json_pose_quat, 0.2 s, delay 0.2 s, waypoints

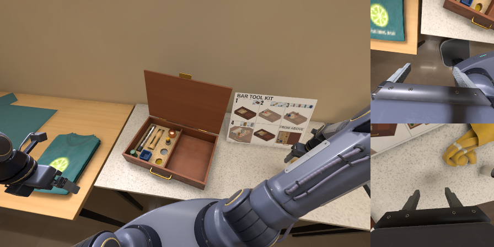R 208 -592 122, 0 0 -100, -60 -80 0, 65. L 271 329 302, 0 0 -100, -34 -94 0, 110. Base. Head -14 50. Camera 46 -19 766, 62 -15 -77, -24 -97 0
{"right": {"position": [0.208, -0.592, 0.122], "rotation": [0.002, -0.949, 0.314, 0.001], "gripper": 0.065}, "left": {"position": [0.271, 0.329, 0.302], "rotation": [0.001, -0.985, 0.174, 0.000], "gripper": 0.110}, "base": [0.000, 0.000, 0.000], "head": [-0.243, 0.873]}

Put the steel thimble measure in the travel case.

{"right": {"position": [0.171, -0.644, 0.117], "rotation": [0.000, -0.957, 0.292, -0.003]}, "left": {"position": [0.272, 0.330, 0.301]}, "head": [-0.230, 0.873]}
